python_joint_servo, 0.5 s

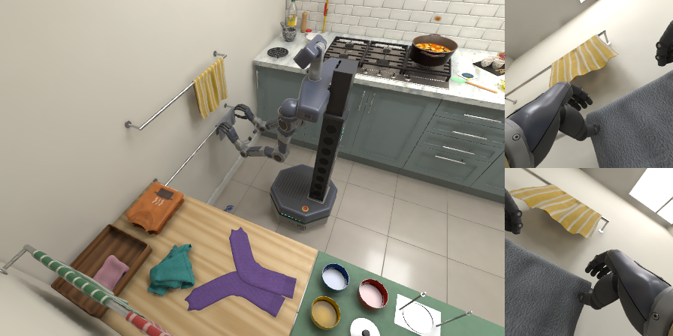R joints -12 16 0 46 1 67 -1, 610 -84 756, 98 19 3, -4 0 100, 41, tips 15 19 124, 21 75 125, 4 75 125, -13 76 122, -27 78 109. L joints -21 15 18 48 -8 67 3, 607 110 756, 99 -15 4, 4 0 -100, 41, tips 15 -19 125, 21 -75 125, 4 -75 125, -13 -76 122, -27 -78 109. Torso joints 432. Base. Camera -278 1235 1899, 34 -57 -75, -89 -46 -6
right.servo_j([-0.211, 0.284, -0.003, 0.804, 0.015, 1.166, -0.023])
right.gripper.move(0.041)
right.move_thumb(0.015, 0.019, 0.124)
right.move_index(0.021, 0.075, 0.125)
right.move_middle(0.004, 0.075, 0.125)
right.move_ring(-0.013, 0.076, 0.122)
right.move_little(-0.027, 0.078, 0.109)
left.servo_j([-0.365, 0.263, 0.313, 0.838, -0.135, 1.168, 0.047])
left.gripper.move(0.041)
left.move_thumb(0.015, -0.019, 0.125)
left.move_index(0.021, -0.075, 0.125)
left.move_middle(0.004, -0.075, 0.125)
left.move_ring(-0.013, -0.076, 0.122)
left.move_little(-0.027, -0.078, 0.109)
torso.move(0.432)
base.move(0.000, 0.000, 0.000)

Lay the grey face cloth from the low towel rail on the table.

right.servo_j([-0.199, 0.374, -0.004, 0.691, 0.006, 1.187, -0.012])
right.move_little(-0.027, 0.077, 0.109)
left.servo_j([-0.316, 0.349, 0.306, 0.735, -0.178, 1.182, 0.064])
left.move_thumb(0.015, -0.019, 0.124)
